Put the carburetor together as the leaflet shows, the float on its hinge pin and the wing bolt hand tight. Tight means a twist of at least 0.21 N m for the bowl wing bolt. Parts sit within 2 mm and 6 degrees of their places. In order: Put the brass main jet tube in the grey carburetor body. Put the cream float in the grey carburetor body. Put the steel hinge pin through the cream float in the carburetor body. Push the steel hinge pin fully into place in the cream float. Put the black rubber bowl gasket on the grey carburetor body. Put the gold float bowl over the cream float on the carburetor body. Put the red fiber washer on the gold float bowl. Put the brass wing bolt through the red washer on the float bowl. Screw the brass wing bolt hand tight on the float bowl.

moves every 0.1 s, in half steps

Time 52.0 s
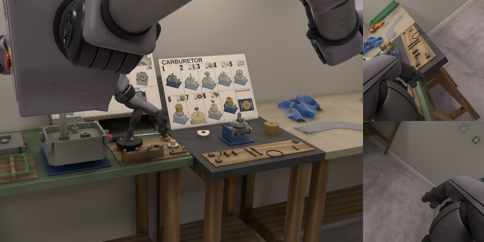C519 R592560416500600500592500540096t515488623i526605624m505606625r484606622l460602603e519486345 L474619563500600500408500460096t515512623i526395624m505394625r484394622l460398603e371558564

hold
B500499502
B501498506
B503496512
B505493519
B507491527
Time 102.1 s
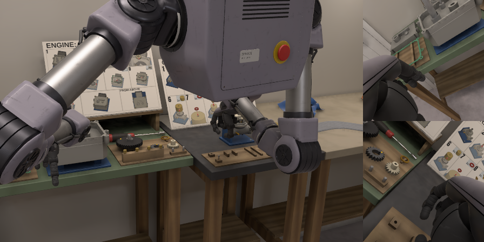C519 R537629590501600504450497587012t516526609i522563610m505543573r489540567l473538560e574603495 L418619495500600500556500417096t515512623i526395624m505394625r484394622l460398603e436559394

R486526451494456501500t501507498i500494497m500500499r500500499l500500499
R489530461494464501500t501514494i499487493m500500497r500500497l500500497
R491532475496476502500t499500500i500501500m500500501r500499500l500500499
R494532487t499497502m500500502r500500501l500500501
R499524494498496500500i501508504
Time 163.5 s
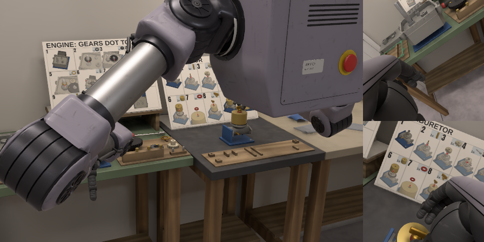C519 R557613636470595498463490592036t515521625i523573626m505573626r489540566l473538559e608594541 L445619479500600500550500414096t515512623i526395624m505394625r484394622l460398603e457559377

R496500499501490496500t500489500i501511500m500511500
R496500499499490496500t500489500i501511500m500511500
R494500499499490496500t500490500i501509500m500509500
R496500499501490496500
R496500499501488496500
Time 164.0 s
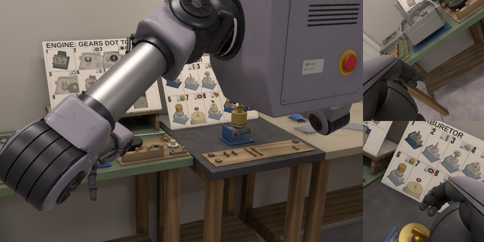C519 R556613635473596496454491589068t515505625i524588626m505588626r489540566l473538559e607593543 L445619479500600500550500414096t515512623i526395624m505394625r484394622l460398603e457559377

R496502499499490496500
R496500501499490496500
R496502499499490496500
R496500499501488494500
R496500499501488494500
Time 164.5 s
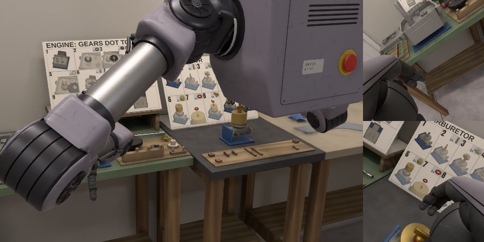C519 R555614635478597494446493584069t515504625i524589626m505589626r489540566l473538559e605592545 L445619479500600500550500414096t515512623i526395624m505394625r484394622l460398603e457559377

R496500499499490496500
R496500499499490496500
R496500499499490496500
R494500501499490496500
R496500499501490496500
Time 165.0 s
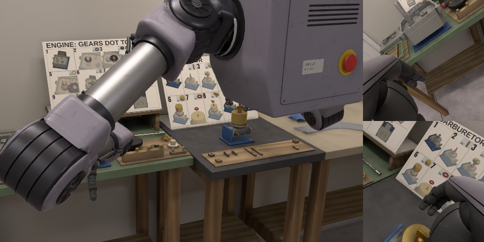C519 R554614634482598492438495578069t515504625i524589626m505589626r489540566l473538559e603591547 L445619479500600500550500414096t515512623i526395624m505394625r484394622l460398603e457559377

R496500499501490496500
R496502499499490496500
R496500501499488496500
R496500499501488496500
R496500499501490494500
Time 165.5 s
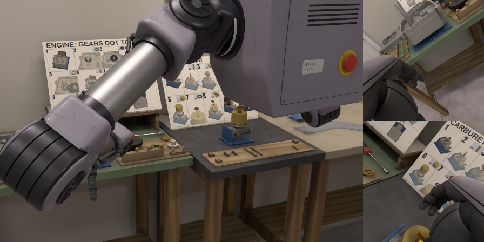C519 R553614634487599491430497572069t515504625i524589626m505589626r489540566l473538559e602590548 L445619479500600500550500414096t515512623i526395624m505394625r484394622l460398603e457559377

R494502497499490494500
R494500499499490496500
R496500499499490496500
R498500498501490496500
R496500499501488496500
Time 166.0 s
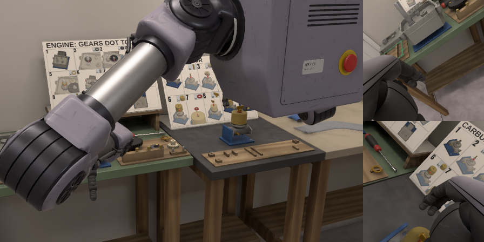C519 R552614634492599491424500565069t515504625i524589626m505589626r489540566l473538559e599589550 L445619479500600500550500414096t515512623i526395624m505394625r484394622l460398603e457559377

R496502499499490496500
R496500499499490496500
R496500499499490496500
R496500499499490496500
R494500499501488496500
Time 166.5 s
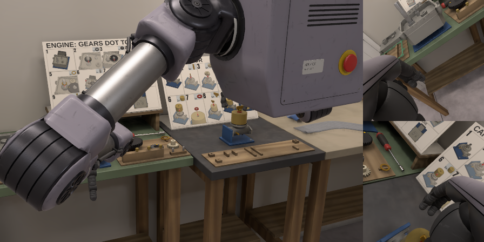C519 R551614633496599490418503558069t515504625i524589626m505589626r489540566l473538559e597587552 L445619479500600500550500414096t515512623i526395624m505394625r484394622l460398603e457559377

R496500499501488494500
R496500499499490494500
R496500499499490496500
R496502499501490496500
R496502499501490496500
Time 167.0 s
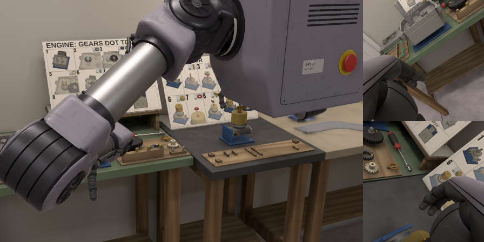C519 R550615633502600490413506550069t515504625i524589626m505589626r489540566l473538559e594586553 L445619479500600500550500414096t515512623i526395624m505394625r484394622l460398603e457559377

R496500499499490496500
R496500499499490496500
R496500499499490496500
R496500499501488496500
R496500499501490494500
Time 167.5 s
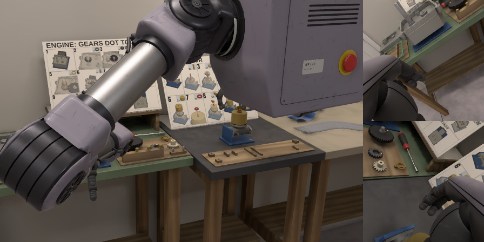C519 R549615632506599491409509541069t515504625i524589626m505589626r489540566l473538559e591584554 L445619479500600500550500414096t515512623i526395624m505394625r484394622l460398603e457559377

R496502499501490494500
R496502499499490496500
R496500499499490496500
hold
hold
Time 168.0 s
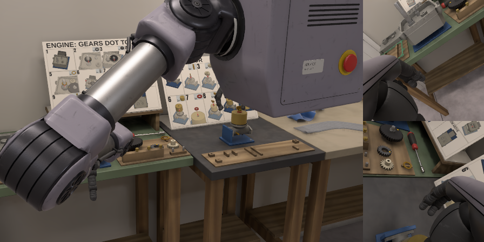C519 R548615632511599492407513534069t515504625i524589626m505589626r489540566l473538559e588583556 L445619479500600500550500414096t515512623i526395624m505394625r484394622l460398603e457559377

hold
R498500500500494498500
R496500499499490496500
R496500499501490496500
R496502499501490496500
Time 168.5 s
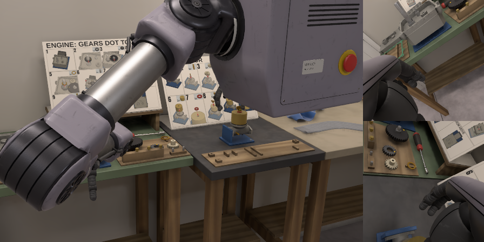C519 R548615632514599493405515528069t515504625i524589626m505589626r489540566l473538559e587582556 L445619479500600500550500414096t515512623i526395624m505394625r484394622l460398603e457559377

R496502499499490496500
R494500499499490496500
R496500497501490496500
R496502497501490496500
R496500499499488496500
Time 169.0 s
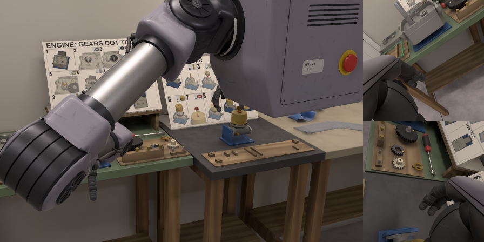C519 R547615631518598495404518519069t515504625i524589626m505589626r489540566l473538559e584581557 L445619479500600500550500414096t515512623i526395624m505394625r484394622l460398603e457559377

R496500499499488494500
R496500499501490494500
R496502497501490496500
R496500499499490496500
R496500499499490496500
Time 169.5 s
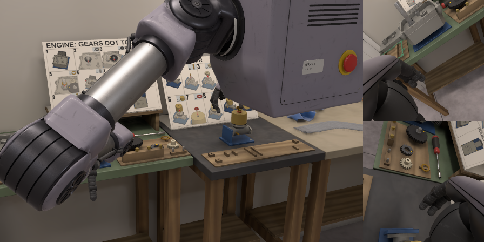C519 R546615631522597497403523510069t515504625i524589626m505589626r489540566l473538559e581579558 L445619479500600500550500414096t515512623i526395624m505394625r484394622l460398603e457559377

R496500499499490496500
R496500499501490496500
R496500499501488496500
R496502497499490496500
R496502497499490494500
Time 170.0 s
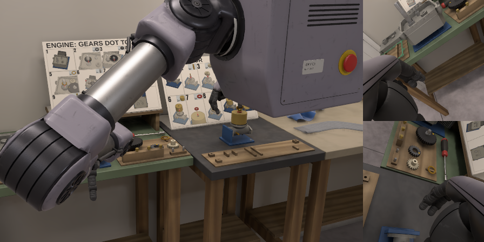C519 R545616630526597499403526501069t515504625i524589626m505589626r489540566l473538559e578577558 L445619479500600500550500414096t515512623i526395624m505394625r484394622l460398603e457559377

R496500499501490494500
R496502501501490496500
R498506500500492498500
R498512502500496498500
R499516504500498498500
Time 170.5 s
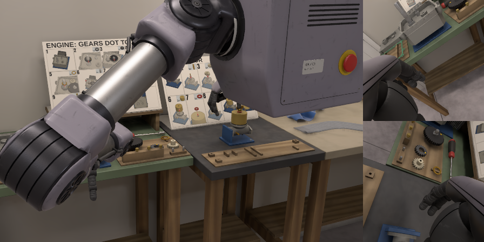C519 R544617631529596501404529495069t515504625i524589626m505589626r489540566l473538559e575576559 L445619479500600500550500414096t515512623i526395624m505394625r484394622l460398603e457559377

R491510509
R484504516
R483498522
R489498528
R502498528
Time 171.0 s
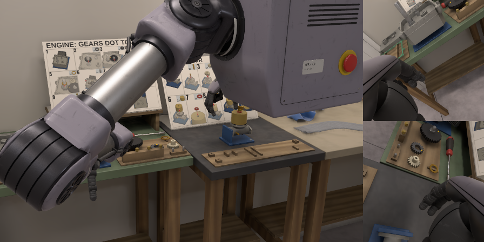C519 R542618635529596501405529495069t518504625i524589626m505589626r489540566l473538559e572570562 L445619479500600500550500414096t515512623i526395624m505394625r484394622l460398603e457559377

R514498529t496501499i500500499
R525500519t495500499
R529500508
R530502496t497496500i500501500
R529502488t498494500
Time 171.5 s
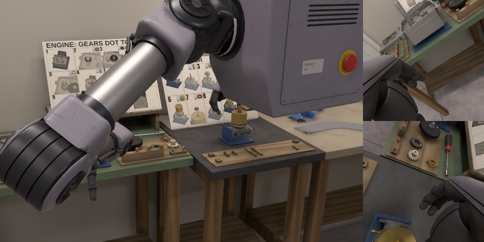C519 R547618638529596502405529495066t513508624i524589625m505589626r489540566l473538559e575567565 L445619479500600500550500414096t515512623i526395624m505394625r484394622l460398603e457559377

R522502479t500493500
R513502472
R500502470t503494500
R490502469
R477502477t505498500
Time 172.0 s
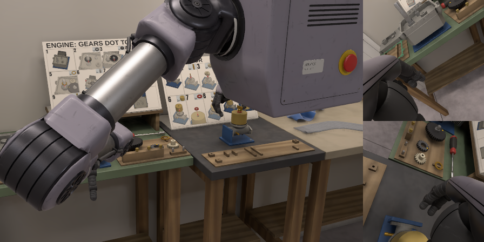C519 R548618632529596502405529494075t512499624i524590625m505589626r489540566l473538559e578575560 L445619479500600500550500414096t515512623i526395624m505394625r484394622l460398603e457559377

R470502488t505502500
R470502502t505504500
R471502512t504506500
R478500521t501506500
R485500526t499506501
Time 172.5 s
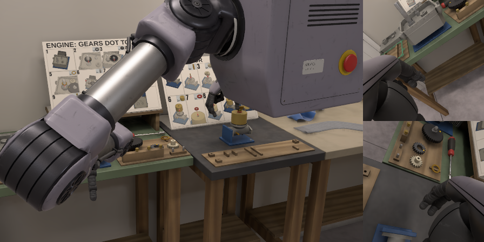C519 R542619634529596501405529495072t519502624i524590625m505589626r489540566l473538559e573572561 L445619479500600500550500414096t515512623i526395624m505394625r484394622l460398603e457559377

R498498529t497505501
R507498527t496504501
R510498519t495501500
Rt495498500
hold
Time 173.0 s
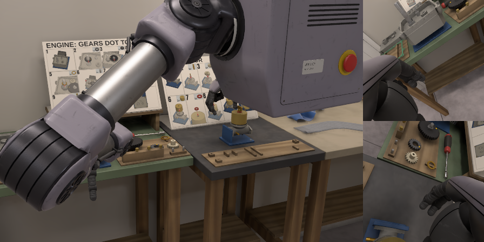C519 R543618638529596501405529495065t516509625i524590625m505589626r489540566l473538559e572566565 L445619479500600500550500414096t515512623i526395624m505394625r484394622l460398603e457559377

Rt497495499
Rt497495499
R510500503t498494499
R521500505t498494499
R529500502t499493499
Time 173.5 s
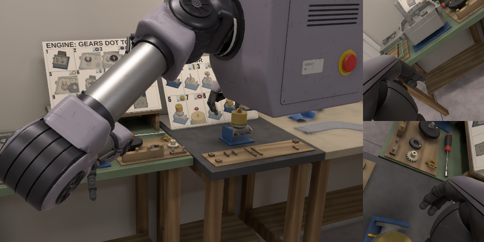C519 R545619639529596502405529495067t513507624i524590625m505589626r489540566l473538559e573566565 L445619479500600500550500414096t515512623i526395624m505394625r484394622l460398603e457559377

R529500492
R524502481t500493500
R517502474t502494500
R504502471
R494502470t504497500
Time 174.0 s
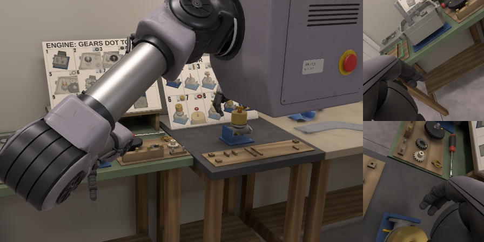C519 R549618634529596502405529494074t512500624i524590625m505589626r489540566l473538559e578574561 L445619479500600500550500414096t515512623i526395624m505394625r484394622l460398603e457559377

R481502476t504500500
R474502485t505502501
R469502498t504504501
R469500506t503505501
R474500517t502508501
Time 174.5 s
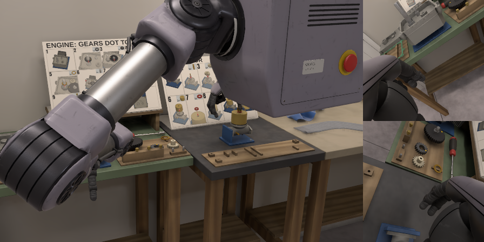C519 R543619632530596501405530495077t517497624i524590625m505589626r489540566l473538559e574574560 L445619479500600500550500414096t515512623i526395624m505394625r484394622l460398603e457559377

R481500525t501509501
R492498529t499510501
R504498530t497508500
R517498524t495504500
R526498517t494501499
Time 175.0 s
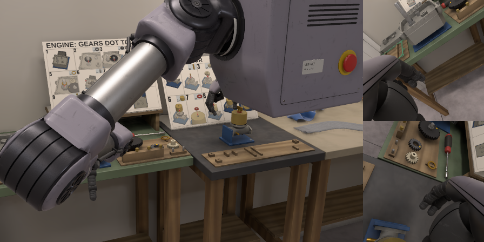C519 R543619638529596501405529495063t517511625i524590625m505589626r489540566l473538559e572566565 L445619479500600500550500414096t515512623i526395624m505394625r484394622l460398603e457559377

R531500506t495497499
R530500496t496495500
R524502485t497491500
R519502475t499490500
R508502469t501490500
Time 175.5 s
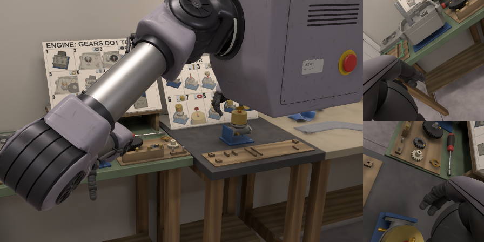C519 R549619636529596502404529494065t510509624i524590625m505589626r489540566l473538559e577571563 L445619479500600500550500414096t515512623i526395624m505394625r484394622l460398603e457559377

R498502468t503490500
R487504473t506493500
R475504481t507498500
R471502492t506502500
R468500502t505505500
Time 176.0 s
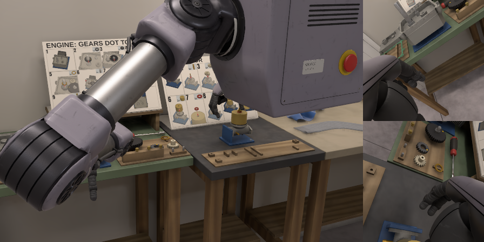C519 R545619631529596502405529494077t516497624i524590625m505589626r489540566l473538559e576575559 L445619479500600500550500414096t515512623i526395624m505394625r484394622l460398603e457559377

R473500513t503506500
R479500523t501506500
R489500528t498506500
R502498530t496505501
R517498526t495504501
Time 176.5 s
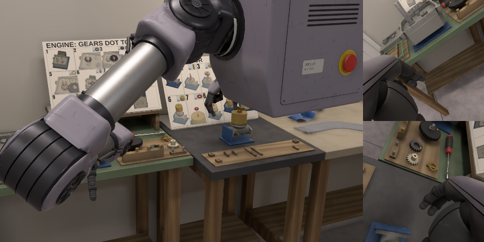C519 R542619637529596501405529495067t519507624i524590625m505589626r489540566l473538559e572567564 L445619479500600500550500414096t515512623i526395624m505394625r484394622l460398603e457559377

R527498519t494501500
R529502506t496498500
R530502496t496496500
R526502485t497493500
R521502475t499492499
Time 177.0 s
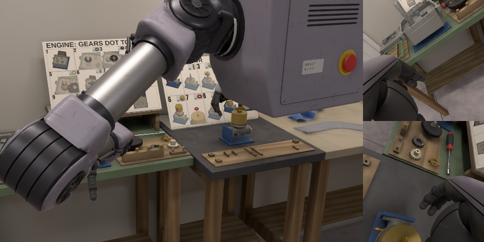C519 R548619637529596502404529495065t512509625i524590625m505589626r489540566l473538559e576569564 L445619479500600500550500414096t515512623i526395624m505394625r484394622l460398603e457559377

R508502471t501492499
R500502470t503492499
R487502473t505494500
R477502479t506498501
R470502490t506501501
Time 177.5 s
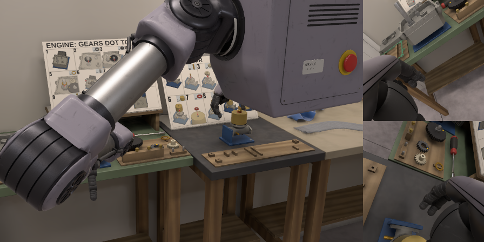C519 R547619631529596502405529494077t513497624i524590625m505589626r489540566l473538559e577576559 L445619479500600500550500414096t515512623i526395624m505394625r484394622l460398603e457559377

R470502500t505504501
R476502505t504507501
R486500502t502509501
Rt500511501
Rt498512501
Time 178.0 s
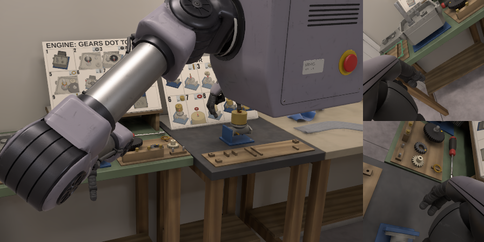C519 R543619632530596502405530495075t519499624i524590625m505589626r489540566l473538559e574574560 L445619479500600500550500414096t515512623i526395624m505394625r484394622l460398603e457559377

Rt497511500
Rt497510500
Rt496509500
hold
Ri500498500m500499500
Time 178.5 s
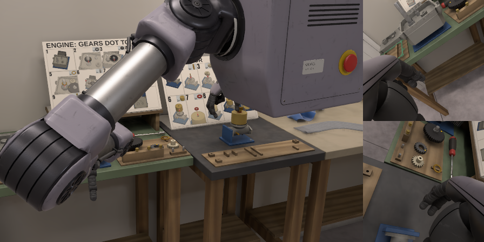C519 R543619632529596501405530495067t517507624i524589625m505589626r489540566l473538559e574574560 L445619479500600500550500414096t515512623i526395624m505394625r484394622l460398603e457559377

R498488502500500502500i500495500m500496500
R501472504500506502500t497506500i499492500m500492500
R511472505503522506500t499506500i499490500m500490500
R517482506505540511500t498509500i499490500m500489500
R525494505508552513500t499510500i499489500m500489500
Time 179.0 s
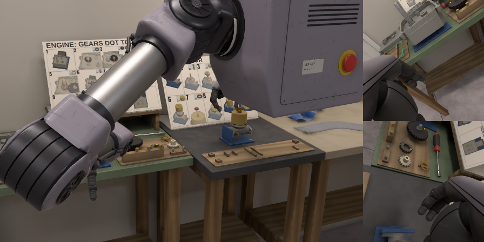C519 R545615633524597499404524514043t515518625i523576625m505576626r489540566l473538559e578577558 L445619479500600500550500414096t515512623i526395624m505394625r484394622l460398603e457559377

R525494505508556513500t500510500i499489500m500489500
R525494507508558515500t500510500i499489500
R525494507506556515500t500503500i500495500m500494500
R525496505506556515500t500504500i500496500m500496500
R525494505508556515500t501506498i500497499m500496498
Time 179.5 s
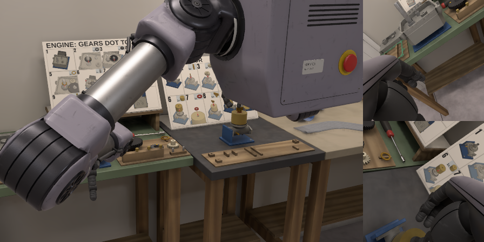C519 R551613634510599496422510561021t515528625i522564625m505564626r489540566l473538559e588587551 L445619479500600500550500414096t515512623i526395624m505394625r484394622l460398603e457559377

R525496505508554513500t500501500i500499500m500499500
R523496505507550511500t500501500m500499500
R517498504505542509500t500508498i500496499m500495499r500500499l500500499
R512500502505530507500t500499500i500499500m500499500r500500501l500499500
R508506501502516504500t500498500i500501500m500502500r500500501l500500501
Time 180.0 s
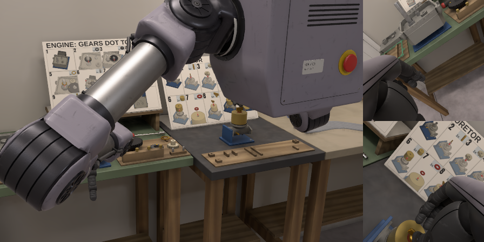C519 R555612635500600500448500586013t515533623i522561625m505561625r489540566l473537559e593592544 L445619479500600500550500414096t515512623i526395624m505394625r484394622l460398603e457559377

R504514501500508502500l500500501
R500520500
R500520500
R500514500
hold
